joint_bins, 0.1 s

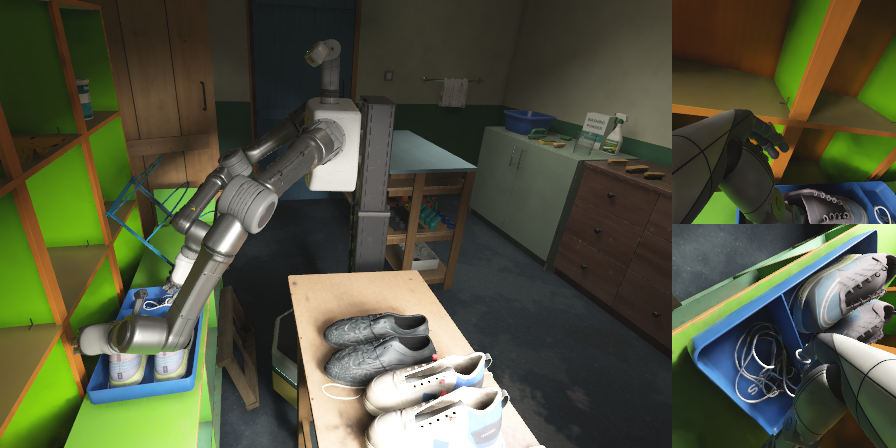R joints 68 -8 -84 47 -142 51 152, 592 218 77, 66 -37 -65, -3 86 -51, 71, tips 10 0 134, 10 127 126, 7 47 80, -11 43 72. L joints 51 76 -116 61 52 50 102, 605 592 198, 19 -76 -62, -97 -24 0, 71, tips 12 -8 134, 25 -94 136, 6 -95 135, -12 -95 131. Torso joints 685. Base. Camera 127 1365 869, -8 -90 -43, -100 6 5

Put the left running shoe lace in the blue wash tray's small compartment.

128 129 128 129 128 128 129 174 128 128 128 129 125 129 128 128 128 128 128 128 128 128 128 128 128 128 128 173 128 128 128 128 128 128 128 128 128 128 128 128 128 128 128 128
